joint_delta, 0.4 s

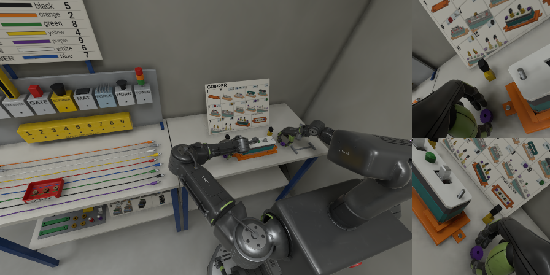R joints 44 61 -46 99 63 -60 11, 524 -318 22, -2 -1 -100, 94 33 -2, 28, tips 14 25 124, 23 68 126, 6 69 125, -10 41 66, -21 39 60. L joints 88 23 -105 101 47 -78 98, 522 55 24, 1 0 -100, -99 -17 -1, 29, tips 15 -25 125, 23 -68 126, 6 -69 125, -10 -40 66, -21 -39 60. Torso joints 352. Base. Camera -38 390 815, 65 -24 -72, -28 -96 7

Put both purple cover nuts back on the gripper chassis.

R492497498494495512497501t500500500i500500500m500500500l500500500 L496496485493492513510500t500500500i500500500m500500500r500500500l500500499
